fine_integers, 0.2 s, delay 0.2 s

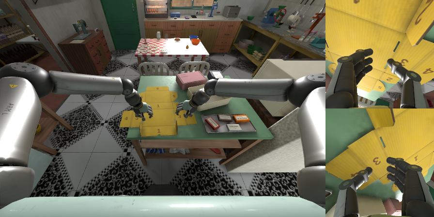R 618 -139 59, 26 30 -92, 31 87 37, 34, tips 0 -27 145, 23 25 146, 0 25 146, -23 25 146. L 604 119 52, 24 -16 -96, -23 95 -21, 34, tips 0 27 145, 23 -24 146, 0 -24 147, -23 -25 146. Base. Head 0 49. Camera 133 -1 661, 66 0 -75, 0 -100 0
61783,-13863,5862,5277,28448,5179,3372,0,-2689,14521,2303,2450,14646,0,2453,14646,-2303,2491,14648,60367,11886,5216,-3744,28882,-2780,3371,0,2696,14479,2303,-2428,14638,0,-2445,14651,-2303,-2475,14626,0,0,0,-16,8497

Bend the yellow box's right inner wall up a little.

63216,-21798,3999,4885,29029,3469,3363,0,-2693,14519,2303,2484,14654,0,2484,14654,-2303,2484,14654,60785,11376,2246,-3271,28999,-1216,3357,0,2647,14468,2303,-2379,14668,0,-2495,14656,-2303,-2510,14623,0,-1,0,-4,8495
